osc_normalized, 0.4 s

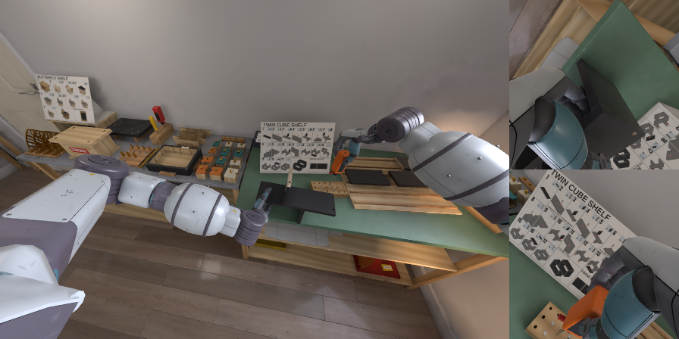R 740 -263 277, 1 1 -100, 94 34 1, 35, tips 21 29 153, 31 85 154, 6 85 154. L 594 31 126, 96 -29 0, 0 0 100, 50, tips 21 -23 154, 30 -93 154, 6 -94 154. Base. Camera 131 14 754, 70 12 -71, 17 -99 0

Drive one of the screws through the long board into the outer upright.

[0.004, 0.092, -0.077, -0.001, -0.010, 0.012, 0.65, 0.007, 0.001, 0.000, 0.000, 0.000, 0.000, -0.003, -0.007, 0.000, 0.000, 0.000, 0.000, 0.000, 0.000, 0.000, 0.15, 0.000, 0.000, 0.000, 0.000, 0.000, 0.000, 0.000, 0.000, 0.000, 0.000, 0.000, 0.000]
